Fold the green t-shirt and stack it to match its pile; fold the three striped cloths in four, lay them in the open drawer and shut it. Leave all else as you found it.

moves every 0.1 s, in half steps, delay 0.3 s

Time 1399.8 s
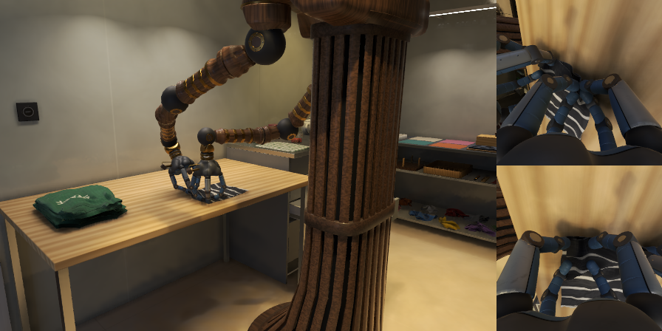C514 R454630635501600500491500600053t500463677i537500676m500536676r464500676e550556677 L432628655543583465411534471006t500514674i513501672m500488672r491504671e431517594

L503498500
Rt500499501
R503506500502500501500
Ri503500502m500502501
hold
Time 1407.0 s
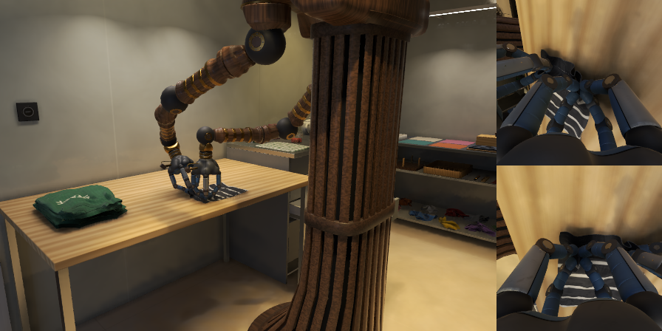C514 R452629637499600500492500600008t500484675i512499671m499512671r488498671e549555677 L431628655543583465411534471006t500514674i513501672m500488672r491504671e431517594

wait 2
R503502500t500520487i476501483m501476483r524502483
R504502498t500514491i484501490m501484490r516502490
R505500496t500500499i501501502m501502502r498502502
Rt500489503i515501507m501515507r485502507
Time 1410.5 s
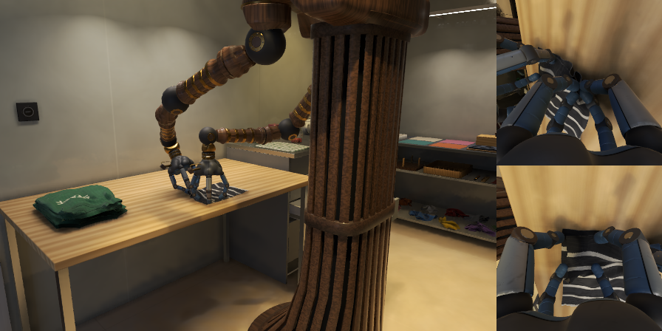C514 R456629635500600500492500600084t500449678i551500678m500552678r449500678e551556677 L431628655543583464410534471006t500514674i513501672m500488672r491504671e431517594

hold
hold
R502504501r497501501
Rr497502501
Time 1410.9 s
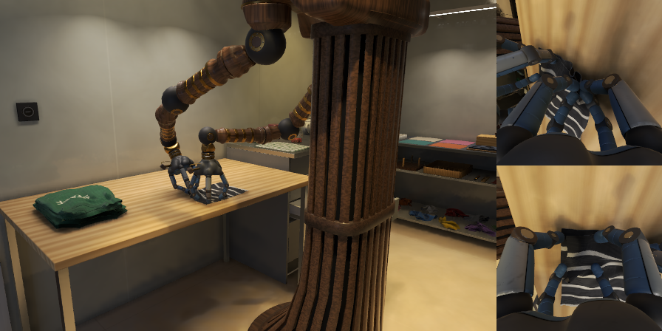C514 R455629636500600500492500600083t500449678i551499678m499551679r448499679e551556677 L431628655543583464410534471006t500514674i513501672m500488672r491504671e431517594

R502506501
R502508501i506502502m501501500
R502510501r498502501
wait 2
R500510503i500501500m501499500r501501500
R499510504t500506499i491501498m500491498r510501498
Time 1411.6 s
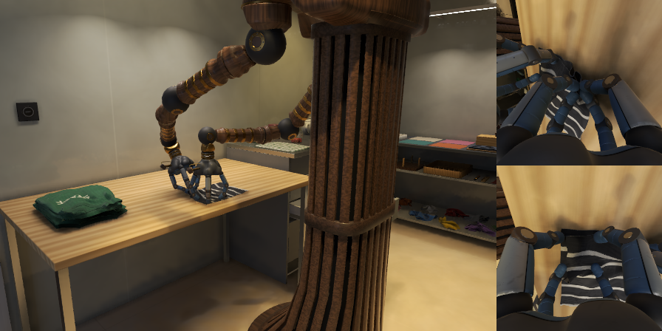C514 R455629636500600500492500600083t500449678i551499679m500551679r447499679e550556677 L431628655543583464410534471006t500514674i513501672m500488672r491504671e431517594

R499510504t500501500i498501500m500498500r502501500
R499508502t500504501i497501501m500496501r504501501
R499506502t500503501i498501501m500498501r502501501
Rm501497501
R500508503t500505500i497501501m501496500r504501500
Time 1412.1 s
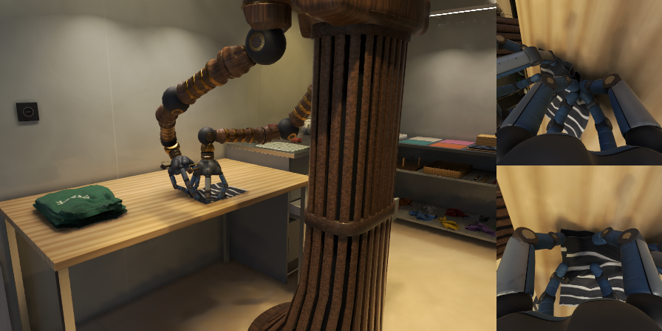C514 R454629636500600500492500600075t500452678i546499677m500547678r452499677e550556677 L431628655543583464410534471006t500514674i513501672m500488672r491504671e431517594

R500508503t500505500m501496500
R499508502t500505500i497501501m501496500r503501501
R499508502t500505500i497501501m501496501r506500501
R500508503t500505500i497501501m501496501r508500501
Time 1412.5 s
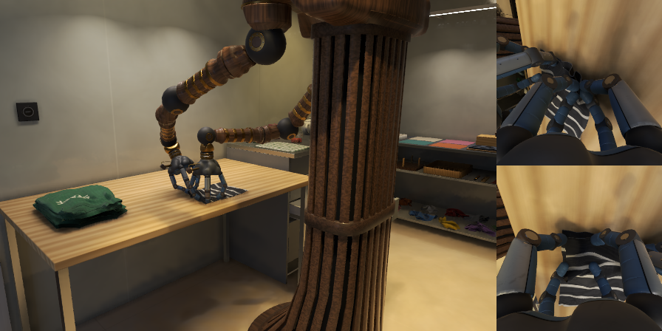C514 R454629637500600500492500600071t500455679i544499678m499545679r453499678e550555677 L431628655543583464410534471006t500514674i513501672m500488672r491504671e431517594

R500508503t500505500i497501501m501496501r506500501
R500508503t500505500i496501500m501495500r504501500
R499510502t500505500i496501500m501494500r505501500
R499510502t500505500i496501500m501494500
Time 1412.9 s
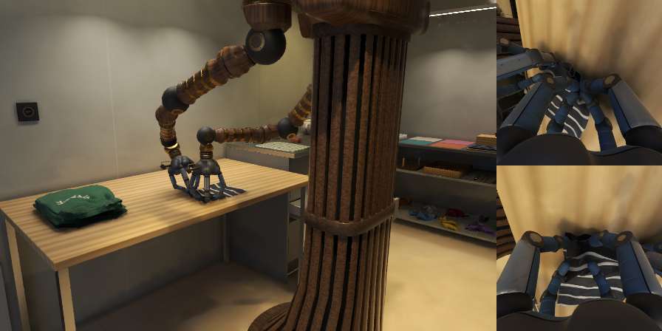C514 R453629637500600500492500600058t500462679i539499678m499540679r459499679e549555677 L431628655543583464410534471006t500514674i513501672m500488672r491504671e431517594

R500508503t500505500i497501501m501495500
R500508503t500504500i497501501m501495500r504500501
R499508502t500505500i495501501m501495500
Rm501495500r504500501
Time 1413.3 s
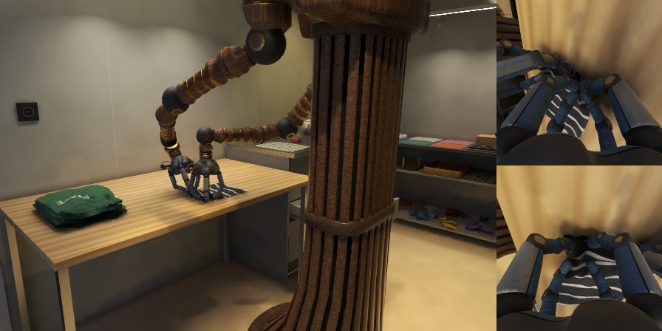C514 R452629638500600500492500600046t500468679i535499678m499534679r465500678e549555677 L431628655543583464410534471006t500514674i513501672m500488672r491504671e431517594

R499508502t500505500i496502500m501495500r504500500
Ri496501500m501495500r504500500
R499508502t500505500i496501501m501495500r504501501
Rm501495500r504501501
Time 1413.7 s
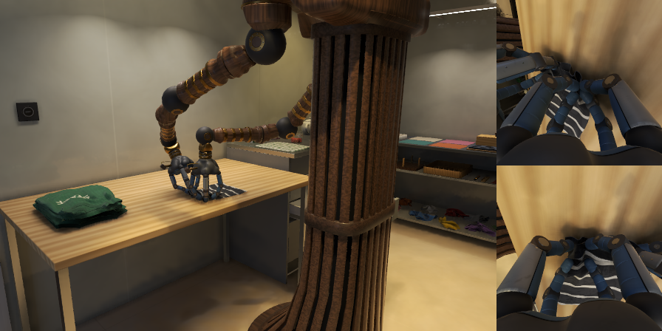C514 R452629638500600500492500600036t500473679i530499678m499529679r469500679e548555677 L431628655543583464410534471006t500514674i513501672m500488672r491504671e431517594

Ri496501501m501495500r504501501
Ri495501500r505501500
Rt500505498i493501497m500492497r507500497
R503510500t500516491i480501488m500478487r521500488
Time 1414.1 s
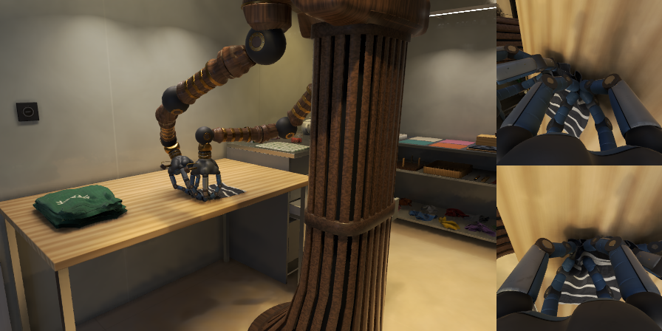C514 R451629639500600500492500600026t500478679i525499679m499524679r474499679e548554677 L431628655543583464410534471006t500514674i513501672m500488672r491504671e431517594

Rt500524486i470501480m500468479r530500480
Rt500522486i471501480m500468478r529500480
Rt500524484i469500478m500466474r532500477
Rt500525482i467500475m500463471r534500474
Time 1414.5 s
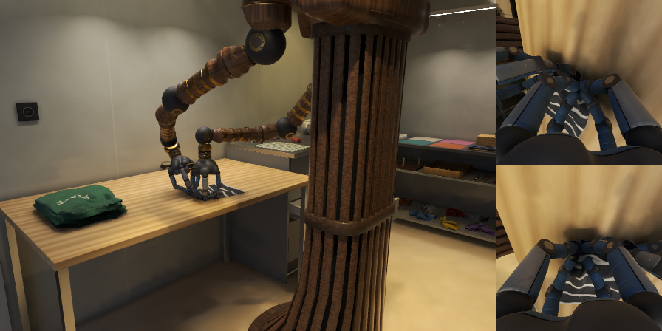C514 R451629639500600500492500600020t500481678i520499678m500520678r479500677e548554677 L431628655543583464410534471006t500514674i513501672m500488672r491504671e431517594

hold
Rt500525482
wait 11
R503494500503500502500 L503494500503504500500
R504486498504498505500 L504488498506508499500
R504482498504498505500i467500475m500463471r534500474 L504484498507508497500
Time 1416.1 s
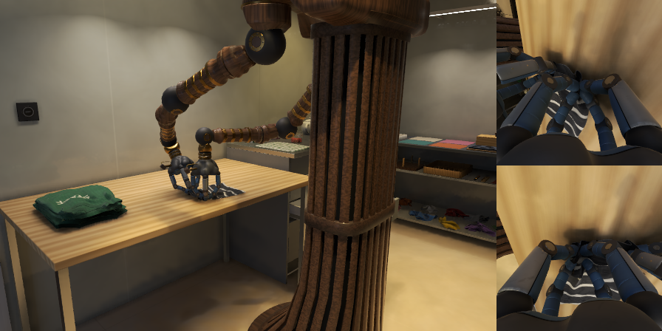C514 R451630639500600500492500600011t500486676i515500674m500516676r484500674e548555677 L431628655543583464410534471006t500514674i513501672m500488672r491504671e431517594

R504480498504498505500 L504484498507508497500e494488501
R504478498504498505500 L502486497506508499500
R506478499504500505500e500492510 L503484500506508499500
R504474498505500506500 L503478500506504502500
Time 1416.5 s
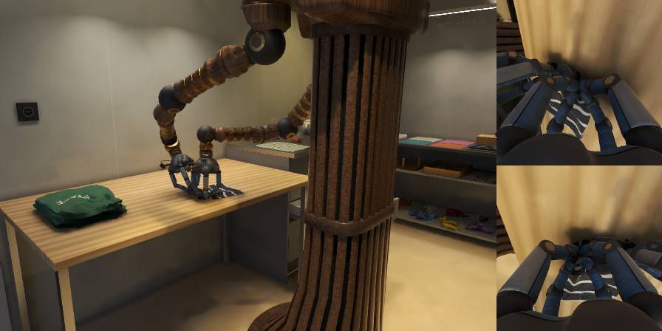C514 R451627639497600502491497600011t500486676i514500674m500516676r485500674e549555678 L432626655542584466410536478006t500514674i513501672m500488672r491504671e429516592

R503468500507500507500 L503470500505502503500
R504466498507500507500 L501466498505500503500
R504468498509500509500 L501464498504500505500
R504468498507500510500 L503466500502500504500
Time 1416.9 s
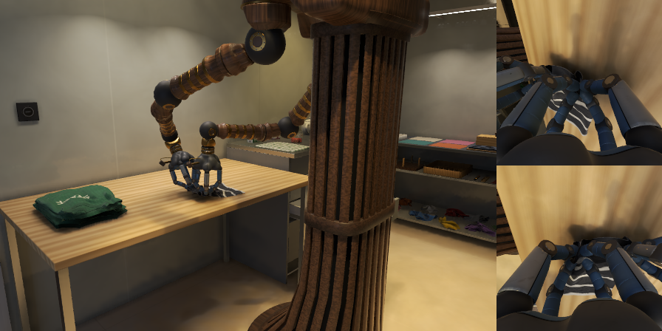C514 R452622639492600506490493599011t500486676i514500674m500516676r485500674e551554680 L431622655540586467408536483006t500514674i513501672m500488672r491504671e425512589

R504470498506500509500 L503468500502500504500r527496478
R506482499504500505500e499494509 L503480500
hold
R503498500
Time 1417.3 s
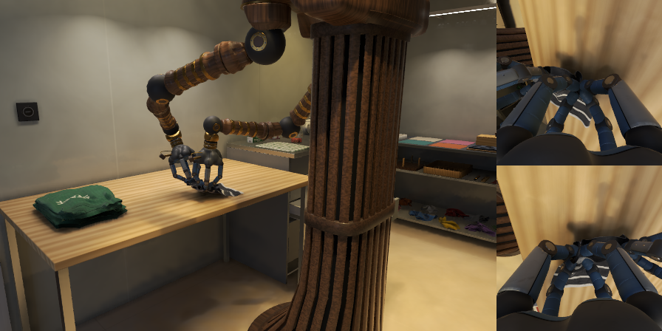C514 R451615639485598512491487599011t500486676i514500674m500516676r485500674e552554681 L431615655537588470407534485006t500514674i513501672m500488672r491504671e420507584

R501498498
hold
hold
R506494499502498501500 L504494501502498501500
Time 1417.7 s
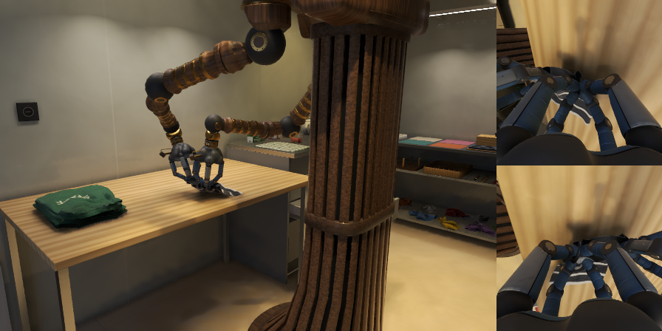C514 R452613639484598513491486599011t500486676i514500674m500516676r485500674e553554682 L431613655536588470407533485006t500514674i513501672m500488672r491504671e419505583

R513480506506496502500 L509480504504496501500e494486498
R521464512508494503500 L513464506504492501500
R524458515508494506500 L516456509506490502500
R524458515509492504500i467500474 L517454510507492500500
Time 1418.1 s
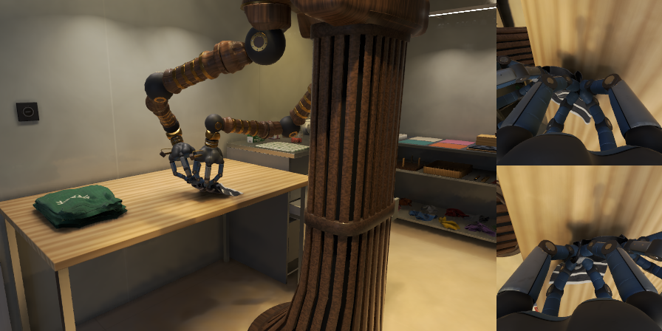C514 R452612639484598514490485598011t500486676i514500674m500516676r485500674e553554682 L432612656536588471407533484006t500514674i513501672m500488672r491504671e419505583

R524456515509492504500e509482526 L517454510507492500500
R524458515509494504500e509482526 L517456510506490502500
R524458515509494504500e508484523 L516456509506490502500
R524458515509492504500e510484524 L517456510506490499500
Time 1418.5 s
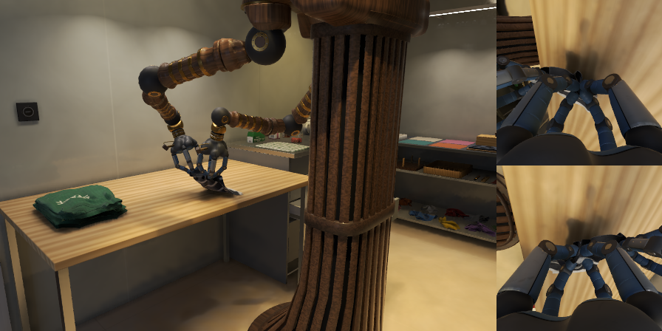C514 R456603642479596519486478596011t500486676i514500674m500516676r485500674e556552686 L435603658537590477408533480006t500514674i513501672m500488672r491504671e415499578

R527458517509488501500e513480526 L519458511506486499500
R530460524508486499500e517476532 L520458509507482500500
R531460525507484497500t500525482e520476534 L523458509508480499500
R533460526507484497500e522474535 L523460509507480497500
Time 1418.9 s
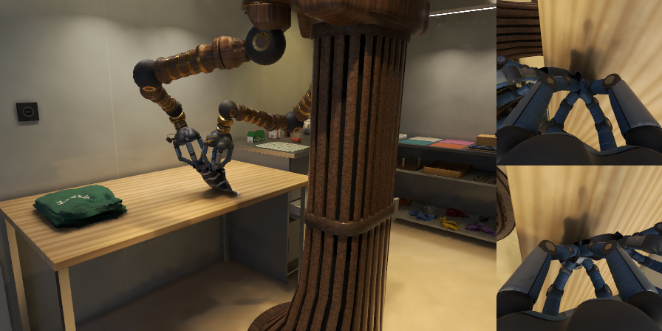C514 R460595645475594524482471594010t500486676i514500674m500516676r485500674e559548692 L438595660538591483409533475006t500514674i513501672m500488672r491504671e412494573

R532460528508484499500e523472536 L522458511507480497500
R531460525506482499500e525472535 L520458509508480499500
R531460525506484499500e523470533 L523460509507480500500e491482479
R531460525508484499500 L521460508507480500500e492482480
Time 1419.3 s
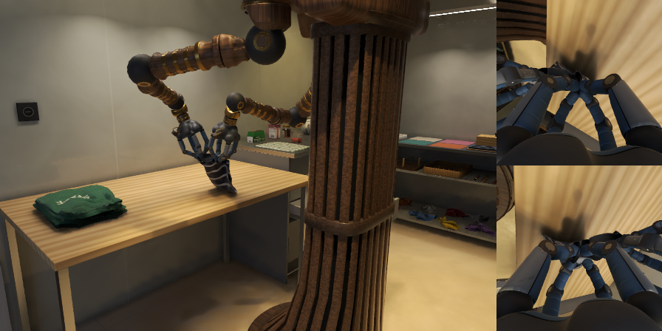C514 R467586651472593526470466589010t500486676i514500674m500516676r485500674e563543699 L443586662540591494413535465006t500514674i513501672m500488672r491504671e409490567

R530464524507480497500 L522462503507476497500e491482474
R525466523506476499500 L521466498507472497500e490484469
R527468521506474499500 L521468495506472499500e492486467
R527468521506474499500 L522468493506472499500
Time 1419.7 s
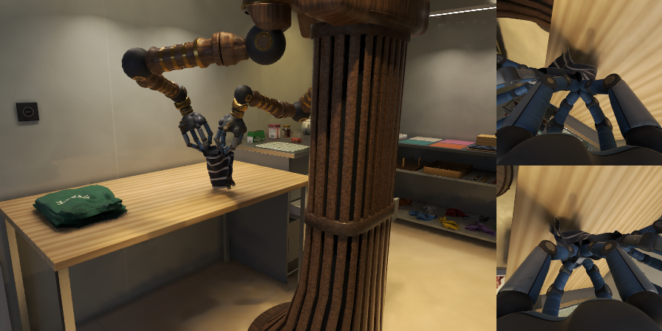C514 R474577658468591526457461582010t500486676i514500674m500516676r485500674e569537707 L448576665540591506421538452006t500514674i513501672m500488672r491504671e407486561

R525468523506476499500 L523468495506472499500
R525468523506476499500 L523468495506470499500
R525468523506474499500 L522468493506470499500
R525470520504474501500 L522470493506472499500e496476478
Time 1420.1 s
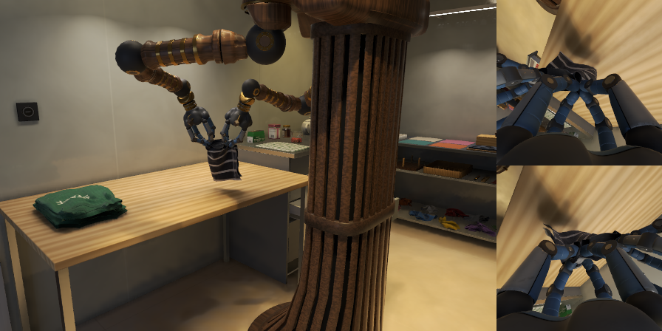C514 R479570663464590524442458570010t500486676i514500674m500516676r485500674e577529715 L453570665538591519433541438006t500514674i513501672m500488672r491504671e404481553

R519480511504474501500 L520482485504472501500e496472475
R512492504504474501500 L519492477504470501500e496476475
R509496501503472502500 L520498472504470501500
R507496500503472502500 L520496472503470502500
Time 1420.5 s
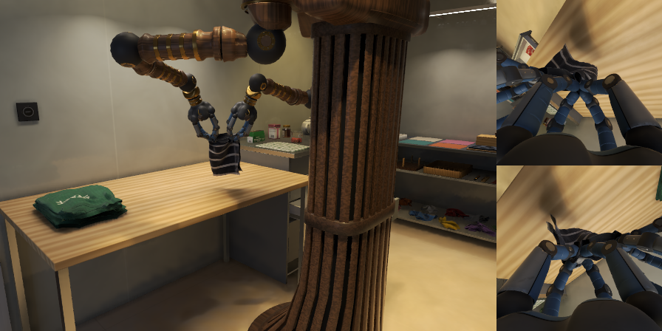C514 R483563668459589520429456555010t500486676i514500674m500516676r485500674e587521721 L457563664533590530448544427006t500514674i513501673m500488672r491504671e403475547

R508498499502472501500e534476512 L521498473503470502500i470499477
R509498501502472501500 L521498473504472501500
R509496501503472502500 L521496473504472501500
R507496500503474502500 L521496473503472502500e500516490
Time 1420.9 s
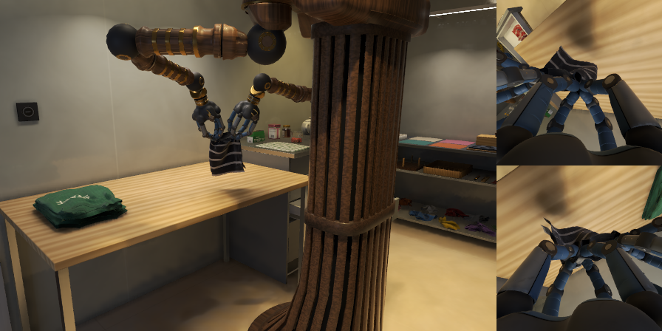C514 R485563668455588514421454539010t500486676i514500674m500516676r485500674e595516723 L461563659525589538463545419006t500514674i513501673m500488672r491504671e403470541

R507496500503474502500e517488500 L521498473502472501500e500522493
R507498500503472502500e529472508 L523500475502470501500e499532494
R509498501502472501500 L523498475503470502500e501540496
R509496501502474501500 L519496477503472502500e501536498
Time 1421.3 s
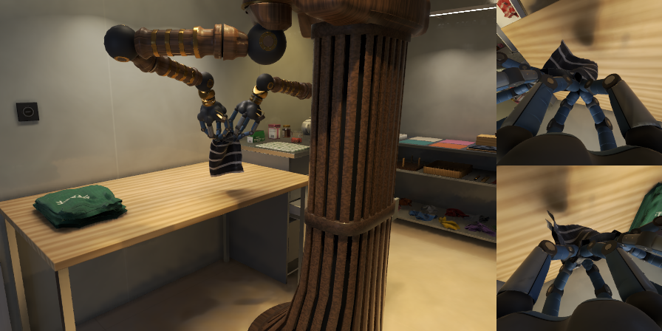C514 R486562668452588506415452521010t500486676i514501674m500516676r485500674e602511726 L465562654514588545481547414006t500514674i513501673m499488672r491504671e402472536

R507498500502484501500 L512500484502484501500
hold
hold
R500498500
